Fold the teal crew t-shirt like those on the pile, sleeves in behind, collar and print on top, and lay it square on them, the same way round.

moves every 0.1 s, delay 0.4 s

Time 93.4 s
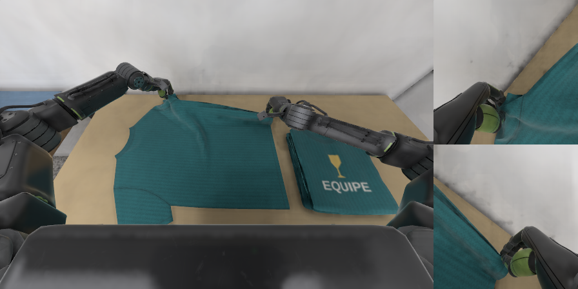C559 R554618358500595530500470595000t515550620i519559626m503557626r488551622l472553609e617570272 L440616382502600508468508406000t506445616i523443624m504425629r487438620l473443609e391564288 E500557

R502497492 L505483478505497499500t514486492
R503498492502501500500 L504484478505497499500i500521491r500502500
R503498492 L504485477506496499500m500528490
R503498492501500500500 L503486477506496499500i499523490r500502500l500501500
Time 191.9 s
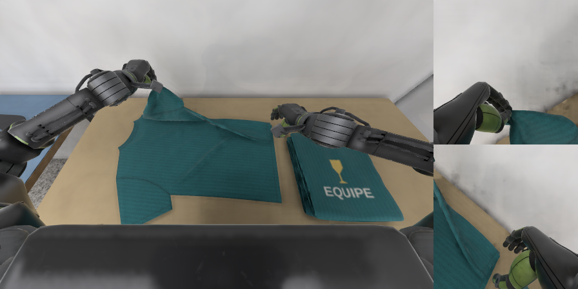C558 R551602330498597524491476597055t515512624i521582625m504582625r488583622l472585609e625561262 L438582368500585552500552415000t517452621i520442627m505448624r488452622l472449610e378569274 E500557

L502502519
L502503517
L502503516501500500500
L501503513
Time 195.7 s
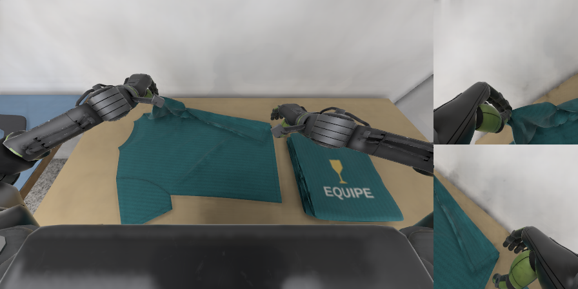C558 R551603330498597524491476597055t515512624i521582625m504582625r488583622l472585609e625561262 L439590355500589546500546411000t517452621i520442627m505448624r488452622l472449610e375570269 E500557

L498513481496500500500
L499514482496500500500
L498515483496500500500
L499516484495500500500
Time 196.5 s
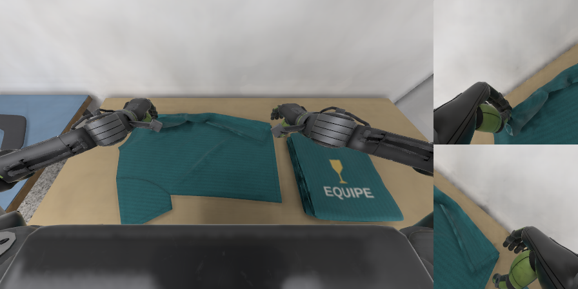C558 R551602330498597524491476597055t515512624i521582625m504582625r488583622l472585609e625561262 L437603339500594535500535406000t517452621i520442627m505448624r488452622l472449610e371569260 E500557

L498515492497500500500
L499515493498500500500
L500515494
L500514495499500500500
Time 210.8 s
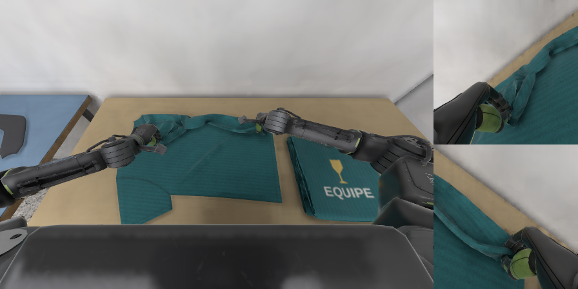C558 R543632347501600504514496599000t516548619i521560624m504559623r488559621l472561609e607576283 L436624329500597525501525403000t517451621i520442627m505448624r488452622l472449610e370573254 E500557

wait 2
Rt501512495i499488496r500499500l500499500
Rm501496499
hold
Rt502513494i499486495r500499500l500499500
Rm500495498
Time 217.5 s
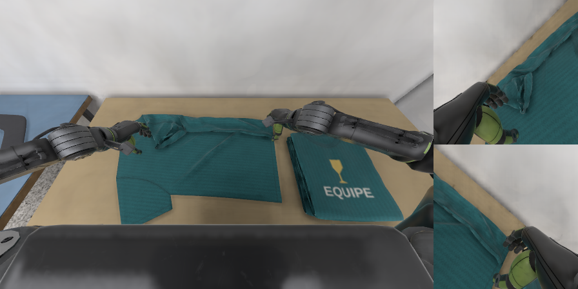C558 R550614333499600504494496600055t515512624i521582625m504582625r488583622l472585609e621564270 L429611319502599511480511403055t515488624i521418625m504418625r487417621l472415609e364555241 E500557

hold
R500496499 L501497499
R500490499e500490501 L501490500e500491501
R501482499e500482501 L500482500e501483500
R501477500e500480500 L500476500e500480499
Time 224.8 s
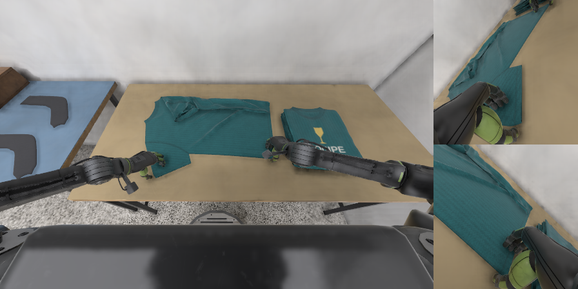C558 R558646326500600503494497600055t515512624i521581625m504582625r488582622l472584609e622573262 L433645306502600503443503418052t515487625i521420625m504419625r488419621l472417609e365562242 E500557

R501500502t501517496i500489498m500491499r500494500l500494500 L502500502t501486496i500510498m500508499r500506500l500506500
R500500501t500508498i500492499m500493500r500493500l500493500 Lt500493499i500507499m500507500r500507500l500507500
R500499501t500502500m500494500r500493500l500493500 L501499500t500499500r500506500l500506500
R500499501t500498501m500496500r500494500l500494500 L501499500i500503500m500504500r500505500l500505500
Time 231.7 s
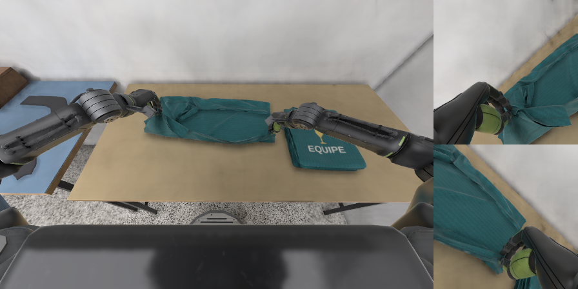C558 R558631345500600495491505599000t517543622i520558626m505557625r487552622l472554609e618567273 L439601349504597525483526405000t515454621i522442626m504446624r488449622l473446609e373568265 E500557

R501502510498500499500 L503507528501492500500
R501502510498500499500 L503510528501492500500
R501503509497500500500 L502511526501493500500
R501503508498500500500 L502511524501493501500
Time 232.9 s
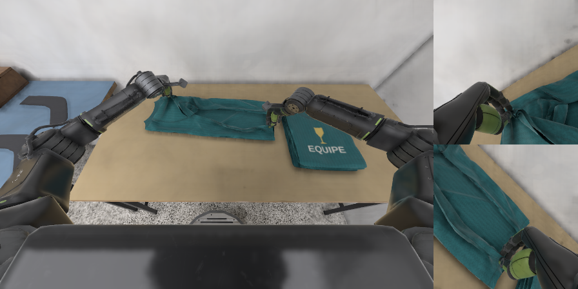C558 R559634357502599483491517598000t517543622i520558626m505557625r487552622l472554609e610569282 L442610384495596526516527405000t515454621i522442626m504446624r488449622l473446609e397579290 E500557

R500504502 L500515509499496500500
R500503502499500500500 L500514508500496500500
R500504502499500500500 L500513506500497500500
R500503501499499500500 L500511505500497499500
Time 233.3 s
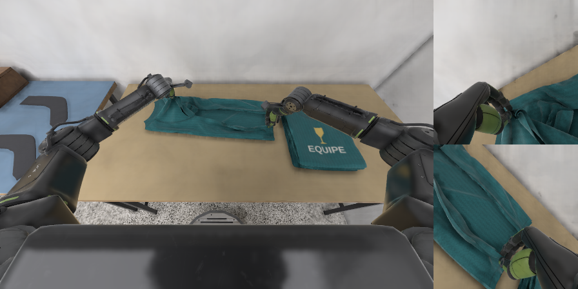C558 R560637359502598481490519598000t517543622i520558626m505557625r487552622l472554609e608570284 L443617390494597525523526406000t515454621i522442626m504446624r488449622l473446609e404580293 E500557

R499501500 L499506503
L500501500
hold
hold
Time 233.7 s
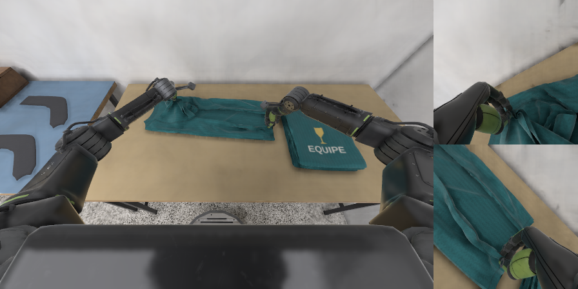C558 R560639360502598478490522597000t517543622i520558626m505557625r487552622l472554609e606570286 L443624394492597523528524407000t515454621i522442626m504446624r488449622l473446609e409583295 E500557

R500499499
hold
L499499498
hold
hold
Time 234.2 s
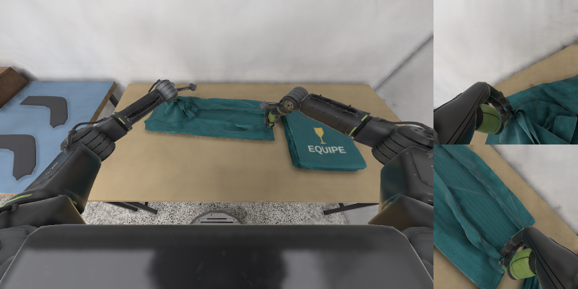C558 R560640361502597478489522597000t517543622i520558626m505557625r487552622l472554609e606571286 L443626395493597523530524408000t515454621i522442626m504446624r488449622l473446609e411583296 E500557

L499498499
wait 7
R500500500499500500500 L499503500499499500500
R500501500498500500500 L499507501
R499502501497500500500 L498510502499498500500
R499503502497500499500 L497512502499497500500
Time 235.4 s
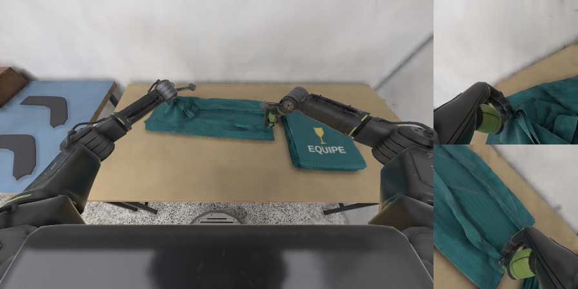C558 R560640361502597478489522597000t517543622i520558626m505557625r487552622l472554609e606571286 L443626395493597523530524408000t515454621i522442626m504446624r488449622l473446609e411583296 E500557

R499503502497500499500 L498512502499497500500
R500503502497500500500 L498512502499497499500
R500502501497500500500 L498510501
R499501501 L498508501499498500500
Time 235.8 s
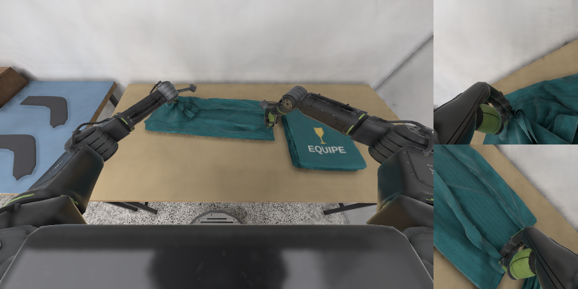C558 R560641361502597474490526596000t517543622i520558626m505557625r487552622l472554609e604571287 L442630396492597521533523408000t515454621i522442626m504446624r488449622l473446609e413584296 E500557

R500500502t500514495i500489496m500495498r500501500l500501500 L498504501t502490496i498511496m500502499r500499500l500499500
R500500502t499500499i500497498m499500499r500506500l500506500 L499500502t501503501i498503499m500497501r500493500l500494500
R500499502t498492501i500502499m499503500r500508500l499508500 L498499502t500512503i499498500m500494502r500492500l500492500
R500499502501500500500t498488502i500505500m500505501r500508500l499509500 L498499502t500515503i499495500m500492501r500491500l499492500
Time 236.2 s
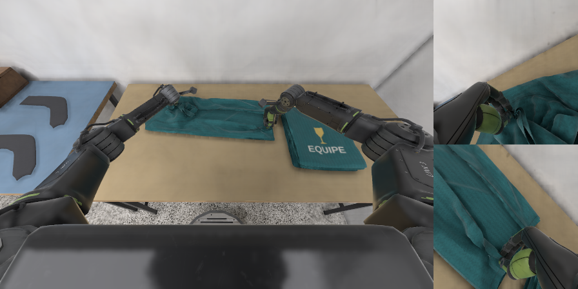C558 R560643362503595470490530595000t517543622i520558626m505557625r487552622l472554609e602572289 L441635397492598520536521409000t515454621i522442626m504446624r488449622l473446609e416585297 E500557

R500499503t498486502i500508501m500507501r500508500l500507500e496497505 L498499502t500514502i500492500m500492500r500492500l500493500
R499499503501500500500t500491501i500507500m500506500r500507500l501507500 L498499502t500507501i500495500m500495500l500494500
R499499502t500495500i500505500m500505500r500506500l501506500 L499499502t500506500i500495500m500495500r500494500l500494500
R500499502501500500500t500497500i500504500m500504500r500505500l501505500 L499499502t500505500i500495500m500495500r500495500l500494500
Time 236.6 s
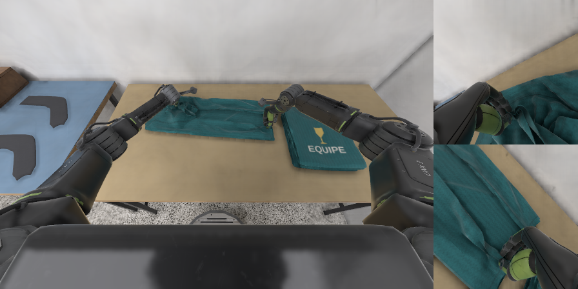C558 R560643364503595470490530595005t516538623i521558625m504559625r487558622l472560609e601572290 L441636399492598519537520409004t515461623i521442625m504442625r488442622l473440609e418585298 E500557

R500499502502500500500t500496500i500504500m500505500r500505500l500505500 L499499502t500506500i500495500m500495500r500494500l500494500
R500499503t500495500i500504500m500504500r500505500l500504500 L498499502i500495500m500496500r500495500l500495500
R500499506502500500500m500503500l500503500 L497498504501501500500t500503500m500497500
R500498509502500500500t500497500i500503500m500503500r500503500l500503500 L497498507t500503500i500497500m500497500r500497500l500497500
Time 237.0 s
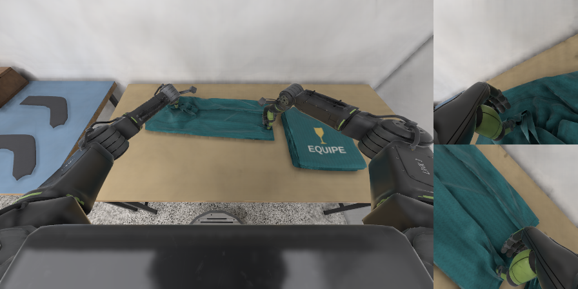C558 R560643365503596471489529595024t515527624i521566625m504566625r487566622l472569609e600571291 L440637400492598519537520409023t515472624i521434625m504434625r488434622l472432609e419585298 E500557

R501498512503500500500t500498500 L497498509502501501500
R500497513504500500500t500496500i500504500m500504500r500503500l500504500 L498497509502502501500t500504500i500497500m500497500r500497500l500497500
R500497508505500501500 L499496506502503500500
R499495504506500501500t500495500i500505500m500504500r500505500l500504500 L500494503502504500500t500504500i500497500m500496500r500497500l500497500
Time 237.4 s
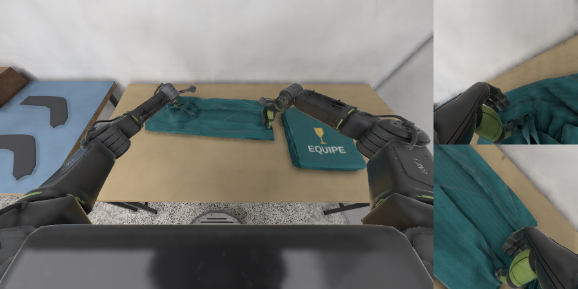C558 R560644368503596474489526596033t515522624i521571625m504571625r487572622l473574609e599571292 L440637402492598520536521409033t515477624i521429625m504429625r488428622l473426609e421584299 E500557

R499492500506499500500i500503500 L501491500501505500500
R499487498507499500500t500496500i500504500m500504500r500505500l500504500 L503487499500507500500t500503500i500497500m500497500r500497500l500497500
R498482496508499501500i500503500 L506482498500507500500e492492501
R498479496507499501500t501496500i500504500m500504500r500504500l500504500 L509479498500507500500t500503500i500497500m500497500r500497500l500497500e492489502
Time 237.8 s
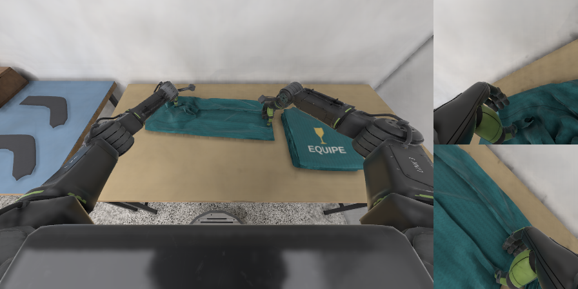C558 R560643373502598480489521597041t515519624i521575625m504575625r487575622l472578609e597572293 L439636406492597522533524408040t515481624i521426625m504426625r488425622l473423609e423583300 E500557

R497477496507499501500 L509479498500507500500e495492502
R497476496506499501500t500496500i500503500m500503500r500503500l500503500 L510479498500506500500t500502500i500498500r500498500l500498500e497493502
R498478496505499501500m500502500 L509481498500505500500
R498482496504499500500 L507483498500504500500i500499500
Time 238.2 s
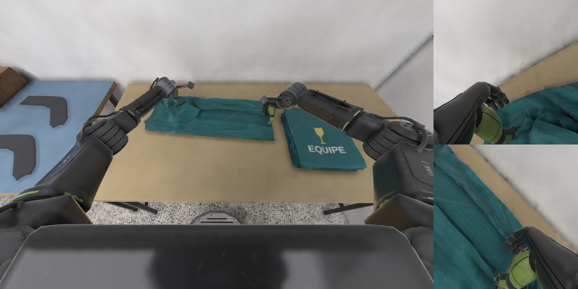C558 R560637373501600490488510599050t514514624i521580625m504579625r487580622l472582609e602571290 L441630406494597523524524406047t515484624i521422625m504422625r488422622l473420609e420581300 E500557

R498489496 L504489498
L501495499
R499499499
hold
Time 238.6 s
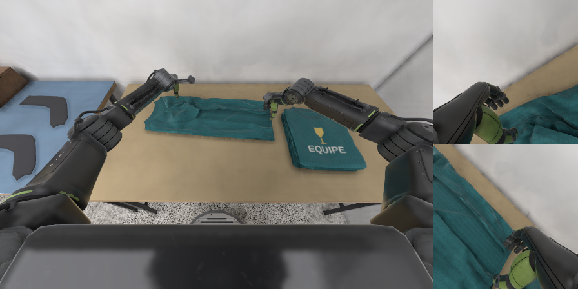C558 R559628372500600499486501599057t515510624i521583625m504583625r487584622l472586609e607568286 L446622406496597524515524404051t515486624i521420625m504420625r487420622l473418610e417578301 E500557

hold
L500499498
hold
L500499498
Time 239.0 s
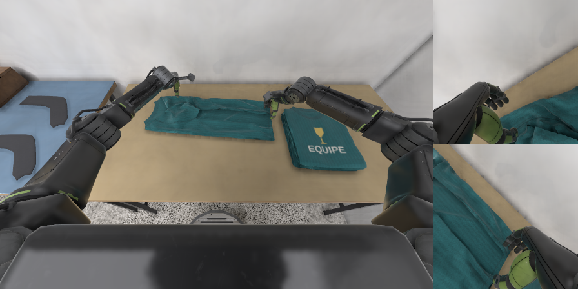C558 R559626372500600500486500599058t515510624i521583625m504583625r487584622l472586609e608567285 L446620406496597524514524404051t515486624i521420625m504420625r487420622l473418610e417577301 E500557

R499499498 L500499498
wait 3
R500499496 L506500496499501500500
R500500493 L512501492499502499500t500501500i500499500m500499500r500499500l500499500
R500501491 L517501489498502499500
R500501490 L518501489497502500500r500499500
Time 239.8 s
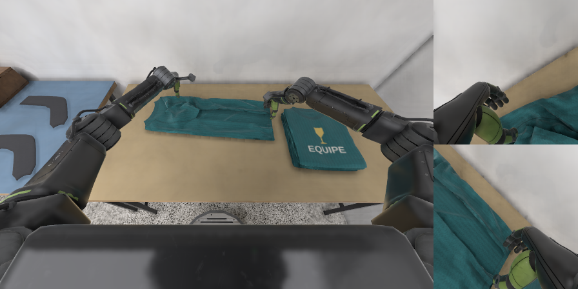C558 R559626371500600500486500599058t515510624i521583625m504583625r487584622l472586609e608567285 L447620406496597524514524404051t515486624i521420625m504420625r487420622l473418610e417577301 E500557

R500501489501500501500 L522502488497502500500
R501502488 L524503487497502500500t501501500i500499500m500499500r500499500l500499500
R500502487500499500500 L525503486497503500500
R500502487 L527503485496503500500t500501500r500499500
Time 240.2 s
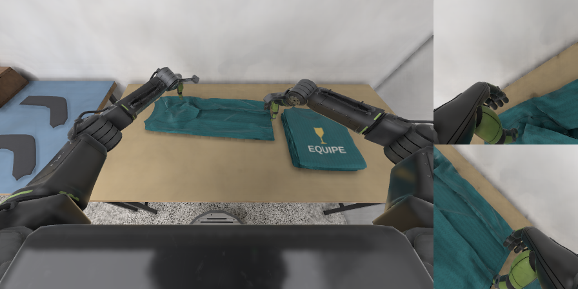C558 R559627369500600500486500599058t515510624i521583625m504583625r487584622l472586609e609567284 L452621403497598521512521403052t514487624i521419625m504419625r487419622l473417610e417578301 E500557

R500503486 L527504484496503499500t500501500
R501503486501500500500 L527504484496503499500t500501500i500499500m500499500r500499500e511500503
R500502486 L528504484496503500500
R500502486 L527502485496503500500t500501500r500499500l500499500
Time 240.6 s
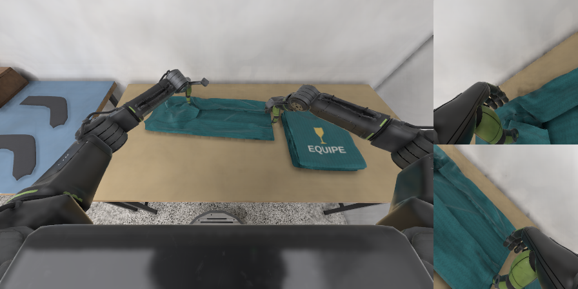C558 R559628364500600501485499599058t515510624i521583625m504583625r487584622l472586609e612568281 L463623397498599517508517402054t515488624i521419625m504419625r487418622l473415609e420579301 E500557

R500502487 L525503486496503499500
R499502488 L523503487497502499500t500501500i500499500m500499500
R499502489500499500500 L522503487497502500500
R500501489e504498495 L519502488497502500500
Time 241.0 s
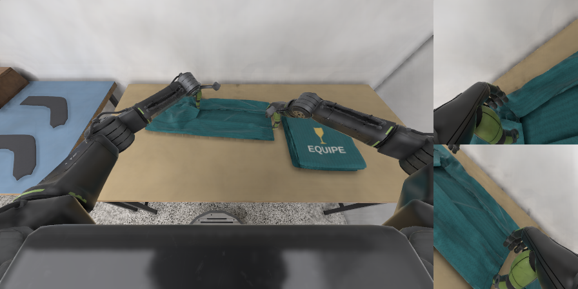C558 R560630358500600501485499599058t515510624i521583625m504583625r487584622l472586609e614568277 L476625391499599511504511401055t515488624i521418625m504418625r487417622l473415609e425580302 E500557

R500500491e503497497 L517501490498502500500
R500500493e502498498 L513501492498501500500
R499500495 L507500495
L501499498
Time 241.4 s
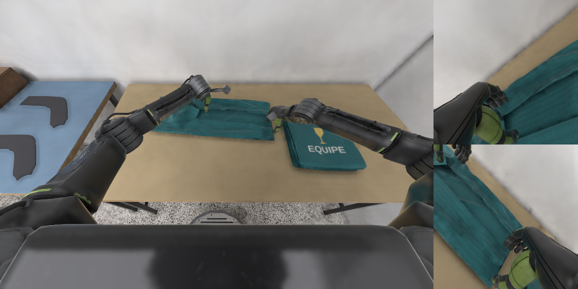C558 R560631353500600502484498599058t515510624i521583625m504583625r487584622l472586609e616569274 L486627385499600506500506400057t515489624i521417625m504417625r487417622l473414609e430582303 E500557

hold
hold
hold
hold
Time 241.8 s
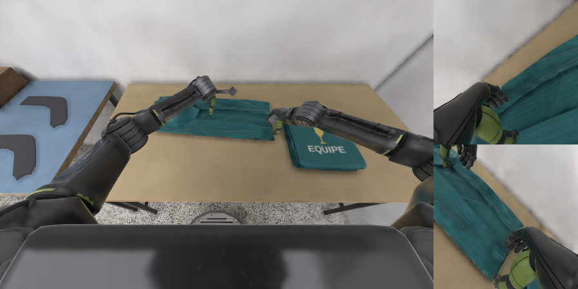C558 R560632351499600501484498599058t515510624i521583625m504583625r487584622l472586609e618567272 L491627383499600503499503400057t515489624i521417625m504417625r487417622l473414609e433582303 E500557

hold
L498499500
hold
L499498499
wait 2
R498499499
R497499498 B501499500
R495499498 B501497499
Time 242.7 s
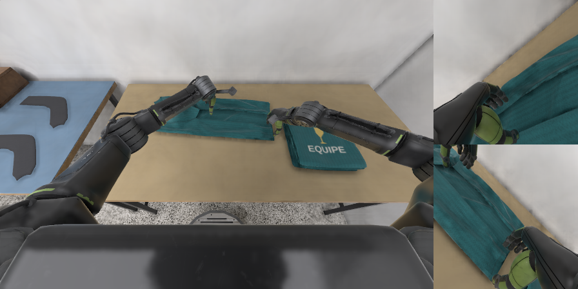C558 R560632351500600501484499599058t515510624i521583625m504583625r487584622l472586609e618567272 L491627383500600503499503400057t515489624i521417625m504417625r487417622l473414609e433582303 E500557

R495499498 B502496499
R494499497 B502496498
R492498497 B503495498
R490498497500499500500 B503494498
R490499497 B504493498
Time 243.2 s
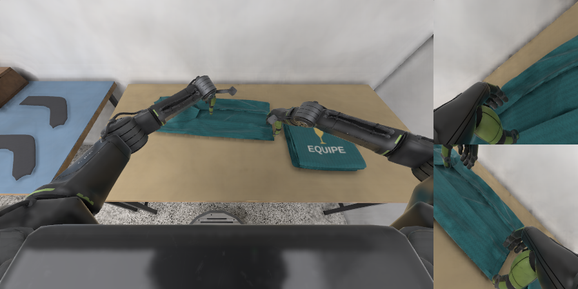C558 R559632351500600501484499599058t515510624i521583625m504583625r487584622l472586609e618568273 L491627383500600503499503400057t515489624i521417625m504417625r487417622l473414609e434582303 E500557

R490499496 B504492497
R488498496 B504491497
R487499495500499500500 B505491497
R486499495 B506490497
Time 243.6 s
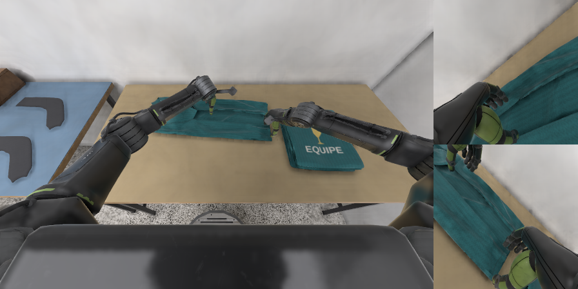C558 R556632350499600501483499599058t515510624i521583625m504583625r487584622l472586609e617568274 L491627383500600503499503400057t515489624i521417625m504417625r487417622l473414609e434582303 E500557

R485499495 B506489496
R484499495501499500500 B506489496
R483499494 B506488496
R483498493500499500500 B506487496
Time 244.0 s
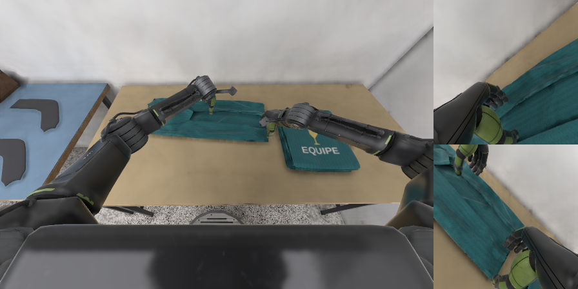C558 R551632348499600501483499598058t515510624i521583625m504583625r487584622l472586609e615570275 L491627383499600503499503400057t515489624i521417625m504417625r487417622l473414609e433582303 E500557

R482499493 B507487495
R482499494500499499500 B507487495
R481499494e491502510 B507486495
R480499493500499500500 B508485495
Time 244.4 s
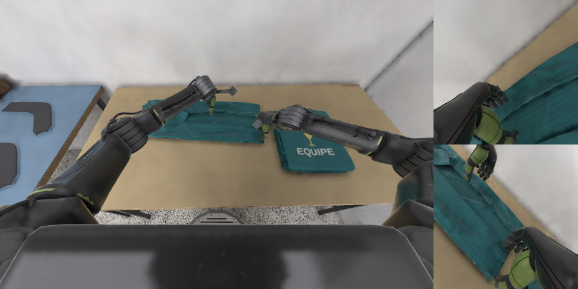C558 R545632346499600502482498598058t515510624i521583625m504583625r487584622l472586609e613572277 L491627383500600503499503400057t515489624i521417625m504417625r487417622l473414609e434582303 E500557

R480499492 B508485495
R481500492500499500500 B508486495
R480499492 B508486495
R479498492500499500500 B508485495
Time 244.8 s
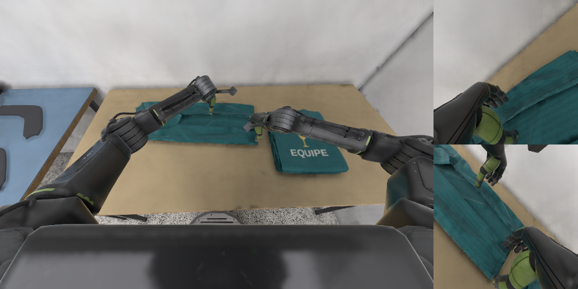C558 R537632344500600502480498598058t515510624i521583625m504583625r487584622l472586609e609573281 L491627383500600503499503400057t515489624i521417625m504417625r487417622l473414609e434582303 E500557

R479499492500498500500 B508485495
R480499492 B508485495
R481499492500499500500 B507485495
R480499492e487502510 B507485495
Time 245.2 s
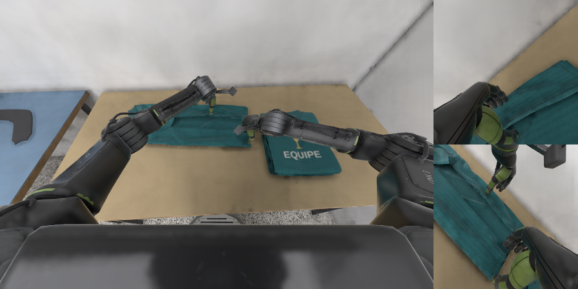C558 R529632341500600502479498598058t515510624i521583625m504583625r487584622l472586609e605576285 L491627383499600503499503400057t515489624i521417625m504417625r487417622l473414609e433582303 E500557

R481499492500499500500 B508485495
R481498493 B508485495
R482499493500499499500 B507486495
R482499492 B507487496
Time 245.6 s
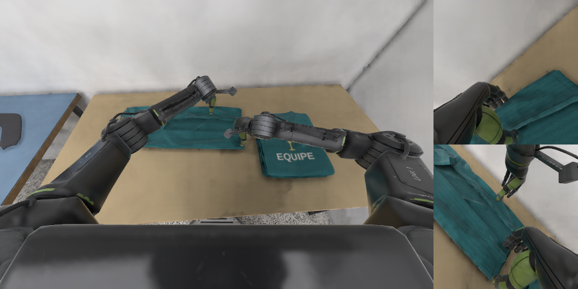C558 R520632338499600502477498597058t515510624i521583625m504583625r487584622l472586609e600579288 L491627383500600503499503400057t515489624i521417625m504417625r487417622l473414609e434582303 E500557

R482499492500499500500 B507487496
R483499492 B507487496
R485499493500499500500 B507488496
R485499494 B506489496
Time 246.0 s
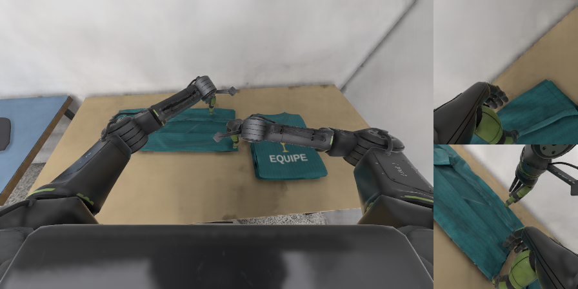C558 R512632335500600502476498597058t515510624i521583625m504583625r487584622l472586609e594580292 L491628383500600503499503400057t515489624i521417625m504417625r487417622l473414609e434582303 E500557

R485500494500499500500 B506489496
R486499493 B505490496
R488499494 B505491497
R489499494500499500500 B505491497
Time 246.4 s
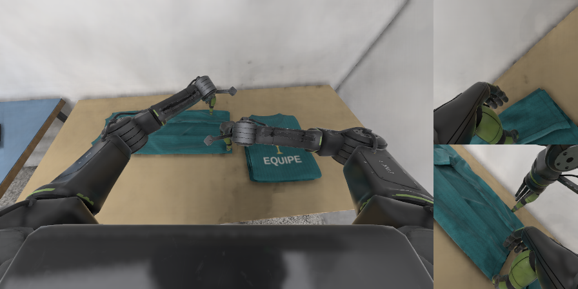C558 R505632332500600502474498597058t515510624i521583625m504583625r487584622l472586609e588582294 L491627383500600503499503400057t515489624i521417625m504417625r487417622l473414609e434582303 E500557

R489499495e492499505 B504492497
R491499496 B503493497
R492498496 B503494498
R493499496 B503495499
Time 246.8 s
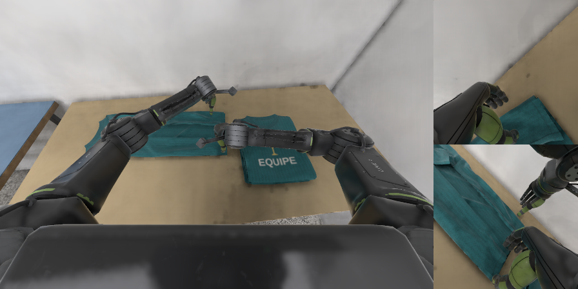C558 R499632329500600501474498596058t515510624i521583625m504583625r487584622l472586609e583584296 L491627383500600503499503400057t515489624i521417625m504417625r487417622l473414609e434582303 E500557

R494499497 B503495499
R495499497 B502496499
R497499498
R498499498 B501499499
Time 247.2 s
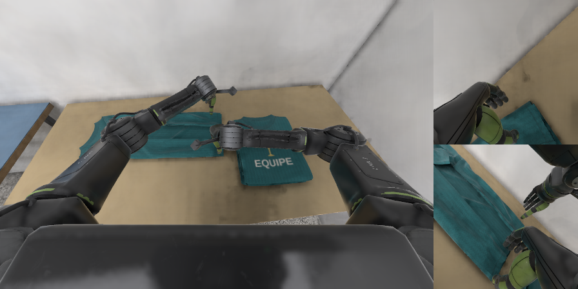C558 R496631328499600501473499596058t515510624i521583625m504583625r487584622l472586609e580584297 L491627383500600503499503400057t515489624i521417625m504417625r487417622l473414609e434582303 E500557

hold
hold
hold
hold
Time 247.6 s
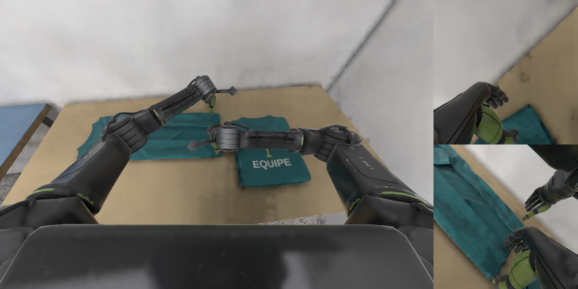C558 R494631327499600501473499596058t515510624i521583625m504583625r487584622l472586609e578584298 L491627383499600503499503400057t515489624i521417625m504417625r487417622l473414609e433582303 E500557

R500502498 L501502499499500500500t500501500r500499500l500499500
R500505498501500500500i500501500m500501500l500501500 L501505500i500499500m500499500
R500507498 L502507500498500500500r500499500
R500508498502501501500r500501500 L502509500498499500500t500501500i500499500m500498500r500499500l500499500
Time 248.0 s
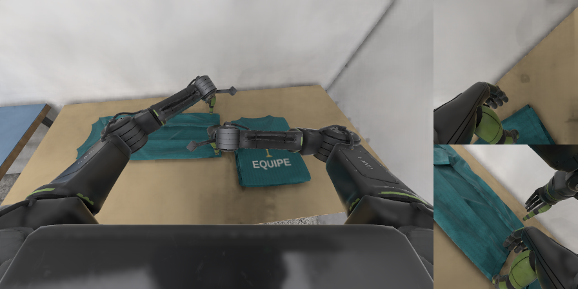C558 R493631327499600501473499596058t515510624i521583625m504583625r487584622l472586609e578585298 L491627383500600503499503400057t515489624i521417625m504417625r487417622l473414609e434582303 E500557

R499509499 L502510500497499500500i500499500r500499500
R499510498502500500500t500499500 L501511499497500500500t500502500i500499500r500498500
R500510498502500500500 L501512499497500500500i500499500r500499500
R500511498 L500513500497499500500t500501500
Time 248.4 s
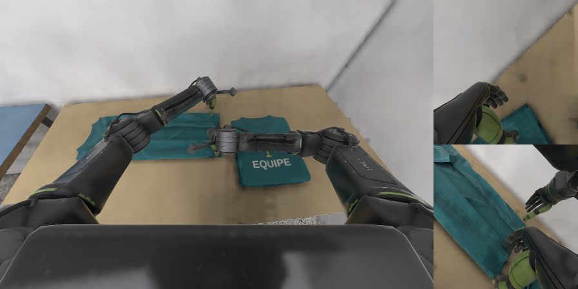C558 R493634326499600502473497596058t515510624i521584625m504584625r487584622l472587609e578586297 L492630383500600501499501400059t515490625i521416625m504416625r487416621l473413609e436582303 E500557

R500511499501500500500 L501512500
R500510499501500500500 L500511499
R500509499 L499511498
R499509499 L500510498
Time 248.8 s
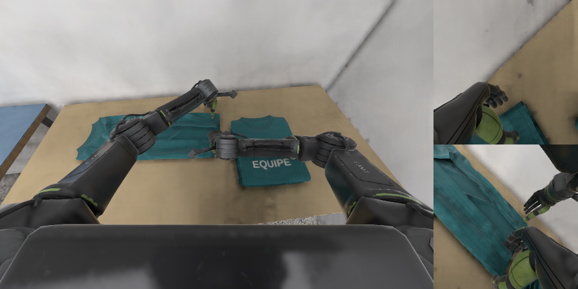C558 R493639326499600505474495596059t515509624i521584625m504584625r487585622l472587609e578589296 L492636383500600496500496400061t515492625i521415625m503415625r487414621l472412609e439583303 E500557

R499507499 L500508499
R500506499 L500506499
hold
Rm500501500
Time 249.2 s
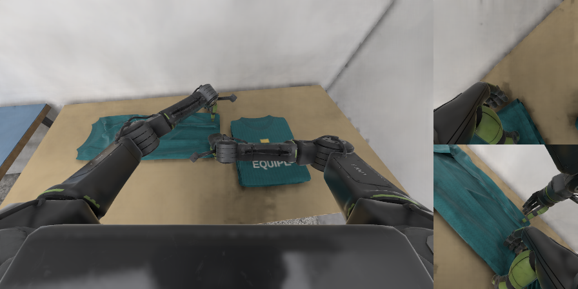C558 R493644326499600506474494596059t515509624i521584625m504584625r487585622l472587609e578591294 L492641383500600495501495400061t515492625i521415625m503415625r487414621l472412609e442585303 E500557

Ri500501500
hold
Rt501500500
Rm501501500
